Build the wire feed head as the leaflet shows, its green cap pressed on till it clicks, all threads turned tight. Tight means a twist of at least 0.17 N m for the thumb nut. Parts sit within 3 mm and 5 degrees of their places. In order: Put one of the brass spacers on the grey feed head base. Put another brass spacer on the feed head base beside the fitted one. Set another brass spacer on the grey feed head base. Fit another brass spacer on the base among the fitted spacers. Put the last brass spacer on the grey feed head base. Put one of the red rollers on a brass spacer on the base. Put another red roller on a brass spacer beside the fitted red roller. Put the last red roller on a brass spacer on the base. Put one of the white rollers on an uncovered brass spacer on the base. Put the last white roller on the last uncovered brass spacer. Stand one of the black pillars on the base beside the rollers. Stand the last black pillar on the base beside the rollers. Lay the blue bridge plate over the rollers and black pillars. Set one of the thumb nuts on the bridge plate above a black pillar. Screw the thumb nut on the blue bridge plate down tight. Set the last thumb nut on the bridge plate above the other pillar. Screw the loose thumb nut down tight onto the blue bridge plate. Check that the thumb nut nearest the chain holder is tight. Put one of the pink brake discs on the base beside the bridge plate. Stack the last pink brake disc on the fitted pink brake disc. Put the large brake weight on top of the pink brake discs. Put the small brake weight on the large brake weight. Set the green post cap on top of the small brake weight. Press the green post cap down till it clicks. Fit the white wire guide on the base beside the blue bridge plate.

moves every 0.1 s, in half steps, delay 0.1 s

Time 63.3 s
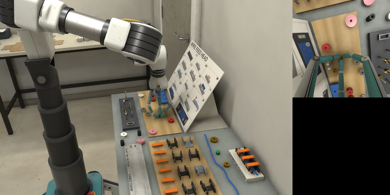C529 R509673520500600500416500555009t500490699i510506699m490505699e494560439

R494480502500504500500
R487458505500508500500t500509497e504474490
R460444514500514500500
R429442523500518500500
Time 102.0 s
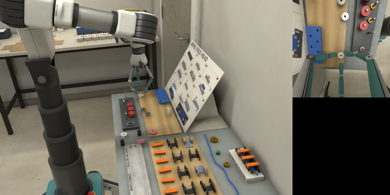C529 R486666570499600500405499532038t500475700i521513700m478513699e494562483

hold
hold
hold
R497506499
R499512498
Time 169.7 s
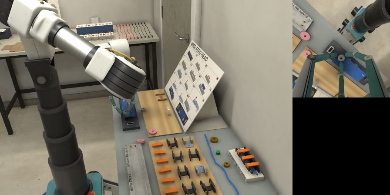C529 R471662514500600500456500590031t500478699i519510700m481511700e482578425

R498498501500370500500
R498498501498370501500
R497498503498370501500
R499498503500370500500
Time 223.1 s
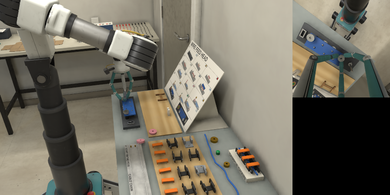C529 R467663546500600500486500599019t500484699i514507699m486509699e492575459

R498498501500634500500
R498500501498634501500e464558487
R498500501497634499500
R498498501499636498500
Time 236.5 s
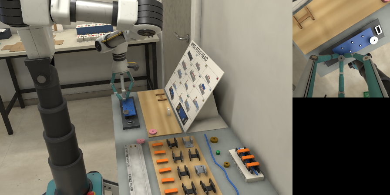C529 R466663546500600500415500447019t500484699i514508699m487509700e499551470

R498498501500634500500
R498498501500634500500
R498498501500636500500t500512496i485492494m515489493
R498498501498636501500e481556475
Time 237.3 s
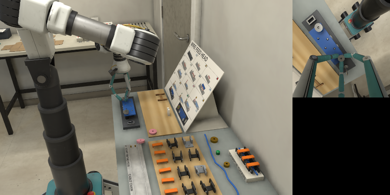C529 R467663546500600500453500588018t500484699i513508699m487508699e493572461

R496498502500634500500
R498498501500634500500
R496498502500634500500
R496498502500634500500e460558486
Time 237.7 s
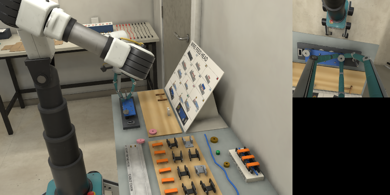C529 R467663546499600500533500595018t500484699i513508699m487509699e488582458

R496498502500636500500
R496498502499636498500
R496498502499634498500m515488493e452560494
R496498502499634498500
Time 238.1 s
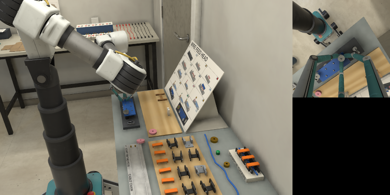C529 R467663546499600500595501531019t500485699i513508699m487509699e478596455

R496498502500634500500
R497498503500626500500e442556502
R497498503500588500500
R497498503499546498500
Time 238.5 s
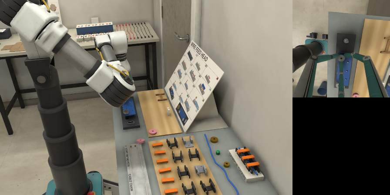C529 R467663546499600500592501462018t500485699i514508699m487508699e470604455

hold
hold
hold
R499498503500494500500t500509498i488493496m512492496
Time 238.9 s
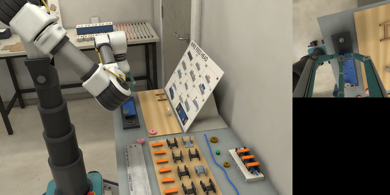C529 R467663546500600500583500444018t500485699i514508699m486508699e467606456

R499498503500482500500t500503499i496498499m504497499
R499498503500444500500t500499500i501500500m499500500
R496498502500406500500t500499500i502500500m499500500e549454493
R498498501500378500500t500498500i502500500m499501500
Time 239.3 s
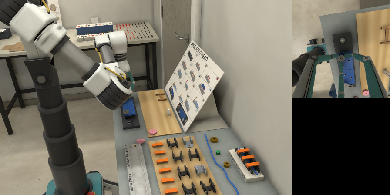C529 R467663546500600500589500455021t500484699i514510700m485508700e469605456

R498498501500368500500t500498500i502500500m499501500
R498498501500366500500t500497500i503501500m498502500
R498498501500366500500i502501500e553434502
R498498501498366501500i502501500
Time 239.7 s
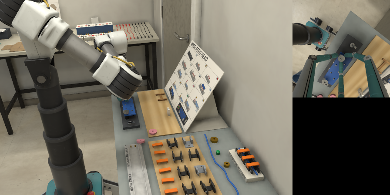C529 R466663546500600500596500529026t500481699i517510700m483509700e479595456

R500498500498366501500t500499500m499501500
R499498503498366501500t500499500
R499498503501366502500
R498498501501366502500e535434512
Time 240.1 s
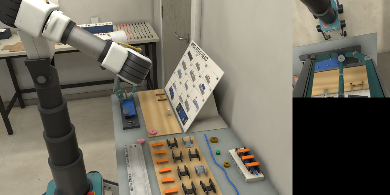C529 R467663546500600500544500590030t500479699i519511700m482511700e487584458

R498498501500366500500
R498498501500366500500
R498498501500366500500
R498498501500366500500
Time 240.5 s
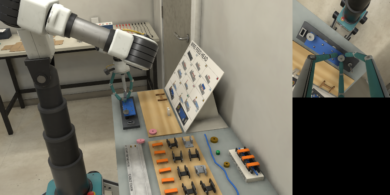C529 R467663546500600500455500589030t500479699i519511700m481511700e494570461

R499496503500366500500
R497498503498366501500e521436526
R498498501498366501500
R498498501500366500500
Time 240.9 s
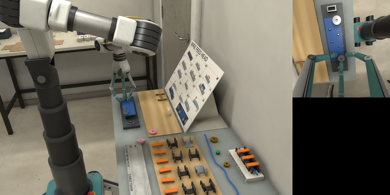C529 R467663546500600500407500538030t500479699i519511700m481511700e497562464

R498498501500366500500
R496498502500366500500
R496498502500366500500e508438531
R498498501500366500500
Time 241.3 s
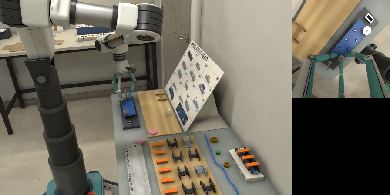C529 R467663546500600500414500449030t500479699i519511700m481511700e499549471

R498498501500366500500
R498498501500366500500
R499498503500374500500
R499498503500412500500
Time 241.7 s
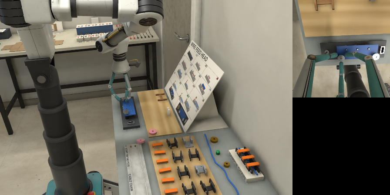C529 R467663546500600500478500402030t500479699i519511700m481511700e500539478

R498498501500454500500
hold
R498498501
hold
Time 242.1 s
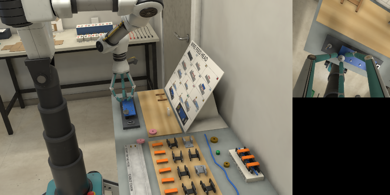C529 R467663546500600500508500400030t500479699i519511700m481511700e499537479

R499498503500502500500t500502501i497498500m503498500
R498498501500506500500t500504501i495497500m505497500
R498500501500518500500t500505500m505497500
R496500502500554500500t500507500i495497500m505497500
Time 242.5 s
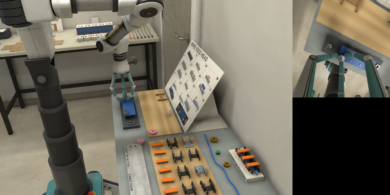C529 R467663546500600500506500400023t500482700i515509700m484509700e499537479

R496500502500594500500t500502499i499499499m501500499
R498498501500622500500t500506498i493497497m507495497
R497498499500632500500t500509496i486494495m512492495
R497498499499634498500i486496496
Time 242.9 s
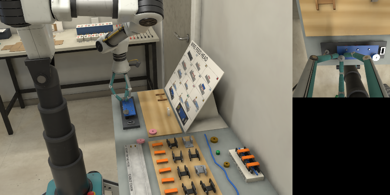C529 R467663546500600501452500412020t500484700i515507699m486509700e500543475

R496498502499634498500
R496498502500634500500t500510497i486497496m513491495
R496498502500634500500t500508498i487498496m512492496e490554470
R496498502500634500500t500509497i486497495m512491495
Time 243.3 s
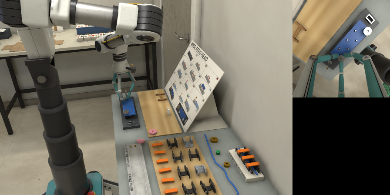C529 R467663546500600500403500475019t500484699i514506699m486508700e499553469

R496498502500634500500t500508498i487497496m512492496
R496498502500634500500i487497496m512492495
R498498501500634500500t500510497i486497495m514491494
R499498503500634500500t500508497i487498496m513492495e480556478
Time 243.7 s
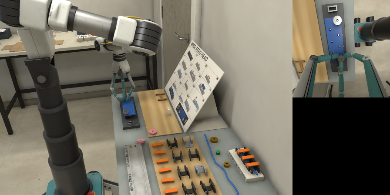C529 R466663546500600500416500554019t500484699i513507699m486508700e496564464

R499498503500636500500
R499498503500636500500
R499498503500634500500t500508498
R498498501500634500500
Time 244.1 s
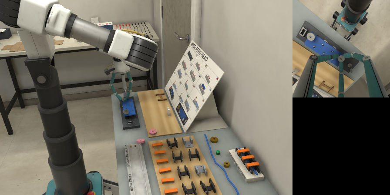C529 R466663546499600500492500600019t500485699i513507699m486508700e491577459

R498498501499634498500e467556483
R498498501497634499500
R499498503498634501500
R499498503500636500500
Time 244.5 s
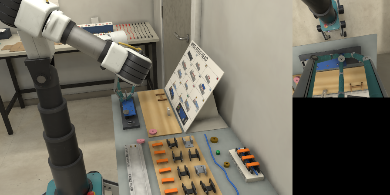C529 R466663546499600500567501574019t500485699i514508699m486509700e484588457

R498498501500636500500e454560489
R498498501499634498500
R498498501499634498500
R498498501499634498500i485497495m513491495e443558498
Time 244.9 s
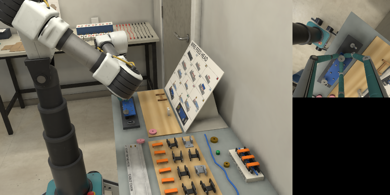C529 R466663546499600500600501501019t500485699i514508699m486508700e475599456

R497498499499626498500
R497498499500588500500
R497498499500546500500i484497494m514491494
Rt500510497i482496494m516490494
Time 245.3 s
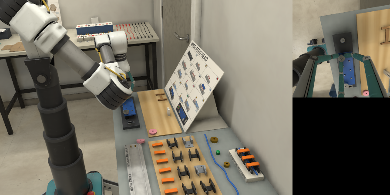C529 R467663546499600501584501445019t500485699i514508699m486508700e467606456

Rt500511496i480496493m517490493
hold
R498498501500500500500
Ri481496494
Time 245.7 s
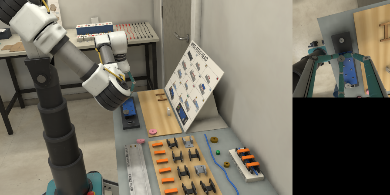C529 R467663546499600501582501443018t500485699i513508699m486508699e467606456

hold
hold
R498498501500500500500
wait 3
R498498501500498500500t500510497i482495494m516491494
R497498499499492498500t500505499i491498498m508495498
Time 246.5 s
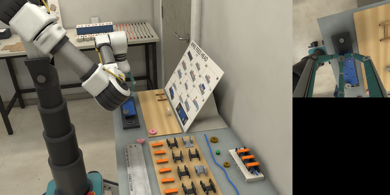C529 R467663546499600501582501443018t500485699i513508699m486508700e467607456

R497498499499478498500t500499500i501500500m500500501
R497498499499442498500i501501500m499501500
R497498499500404500500t500499500i501501500m499501500
R498498501500378500500t500499499i501501499m498502499e559440497
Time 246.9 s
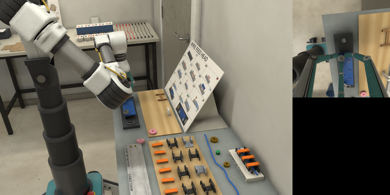C529 R467663546500600501592500461022t500483699i515509700m485509700e469605455

R498498501500368500500t500497500i503501500m497502500
R498498501498366501500t500497500
R496500502498366501500i502501500m498501500
R497498503500366500500t500499500e549436508
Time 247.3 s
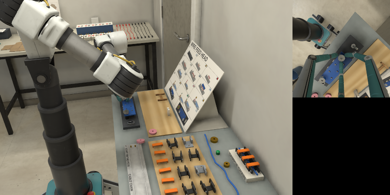C529 R467663546500600500592500539028t500480699i518510700m482511700e479595455

R499498503500366500500t500499500
R498498501500366500500i501500500
R498498501498366501500
R498498501498366501500e537434515
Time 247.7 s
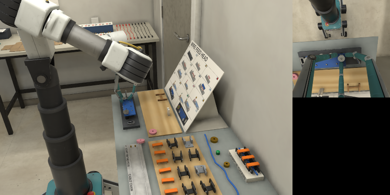C529 R467663546500600500525500597030t500479699i519511699m481511700e488581458

R499498503498366501500
R498498501500366500500
R498498501500366500500
R498498501500366500500
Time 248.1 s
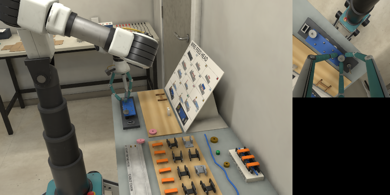C529 R467663546501600500455500589030t500479699i519511699m481511700e492573461

R499498503498366501500
R499498503498366501500e521436526
R498498501498368501500
R498498501500366500500
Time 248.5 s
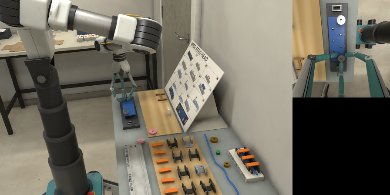C529 R467663546501600500404501528030t500479699i519511699m481511700e496562465

R496498502500366500500
R496498502500366500500
R496498502500366500500
R498498501500366500500e507436532
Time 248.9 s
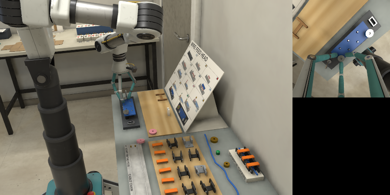C529 R467663546501600500414501449030t500479699i519511699m481511700e499552470

R498498501500366500500
R500498500500366500500
R498498501498374501500
R498498501498412501500
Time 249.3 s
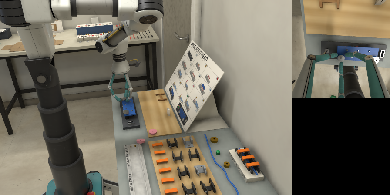C529 R466663546500600500487500401030t500479699i519511699m481511700e500539478

R499498503500454500500
hold
hold
hold
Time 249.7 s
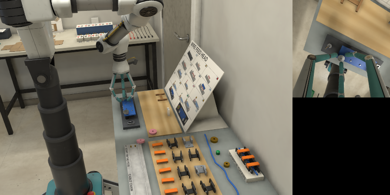C529 R467663546500600500507500400030t500479699i519511699m481511700e499536479

R498500501500506500500t500502500i498499500m503498500
R498500501500518500500t500504500i496498500m505497500
R499500503500556500500t500504500
R497498503500594500500t500504500i496498500m505497500
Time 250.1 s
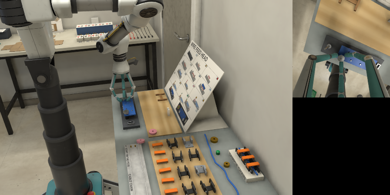C529 R467663546500600501501501400024t500482699i516509699m485509700e499537479

R497498503500622500500t500504500i496498500m501499499
R498498501499632498500t500499500i499500500m501498499
R498500501497634499500t500508497i489494496m511493495
R498500501500634500500t500514494i481490492m520489492
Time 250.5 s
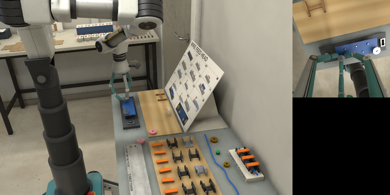C529 R467663546500600500435500424022t500482700i515508700m485509700e500545473

R497498503500634500500t500516495i481491492m520488492
R498498501500634500500t500514495i480492492m519487492
R496498502500634500500t500513496
R496498502500634500500i479494493m517485493e486554471
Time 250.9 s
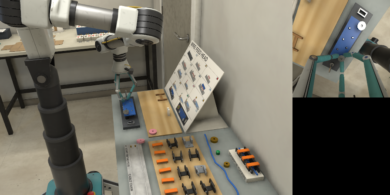C529 R467664546500600500400500496018t500485698i515505699m488510699e498556468

R496498502500634500500
R498498501500632500500i478496493
R498498501500612500500
R498498501499590498500t500516495i475495491m519482491
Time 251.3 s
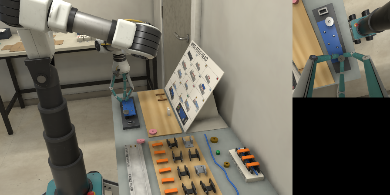C529 R467664546500600500433500575018t500485698i515505699m489511699e494568462

R497498503499574498500t500517494i471495489m521479489
R498498501500484500500t500518493i469495488m521476488
R498498501i468497488
Rm520475488
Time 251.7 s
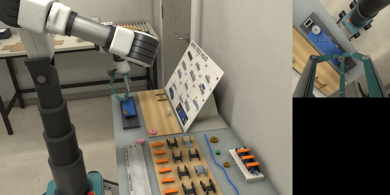C529 R467664546500600500445500583017t500486698i514505699m489511699e493572461

R499498503t500517494i470495488m522477488
hold
Rt500521492i466492485m529475484
R499498503500504500500t500522491i465492484m530474483
R499498503500506500500m529474483
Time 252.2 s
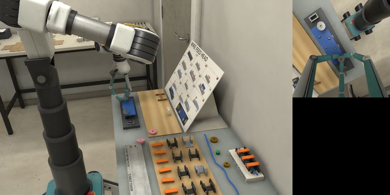C529 R466664546500600500437499578017t500486698i513506699m487510699e494569461

R499498503500512500500i464492485m529474484
R499498503500516500500
R499498503499520498500
R499498503499522498500t500522492i464494485m528473484
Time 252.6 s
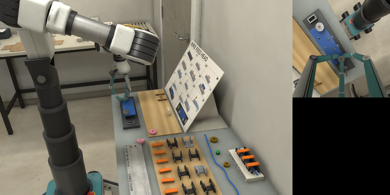C529 R466664546499600501442499581017t500486698i513506698m487510699e494570461

R499498503500522500500
R499498503500520500500i462495484m527471483
R499498503500516500500
R499498503500512500500i461497484m526470483
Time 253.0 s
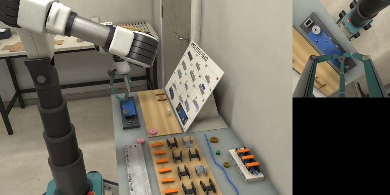C529 R467664546500600501452499588017t500486698i514505698m488511699e493572460

R499498503500500500500
Ri461498484m526469483
hold
Rt501521492i461499484m525468483
